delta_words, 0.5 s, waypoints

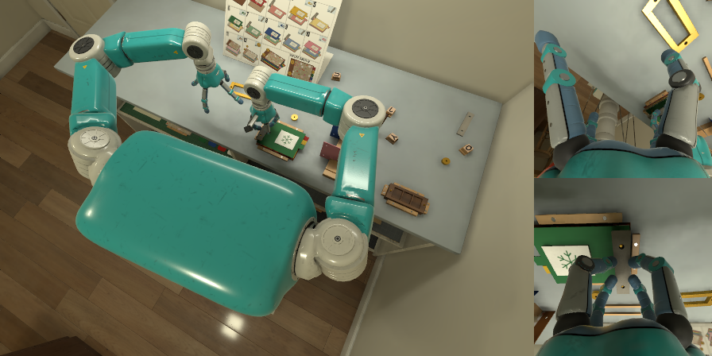R -57 791 484, 0 100 -2, -28 2 96, 27, tips 0 -20 122, 19 0 122, 0 20 122, -21 0 123. L -213 714 566, 0 100 1, 45 -1 89, 124, tips 0 69 123, 92 0 112, 0 -69 123, -93 0 111. Base. Camera 845, -6 94 34, 100 6 0

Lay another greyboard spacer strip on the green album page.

R right 1 down 10 close 15t500507497i489500495m500490495r512500495 L right 0 close 1t500500500i504500496m500500500r497500497 B500500500
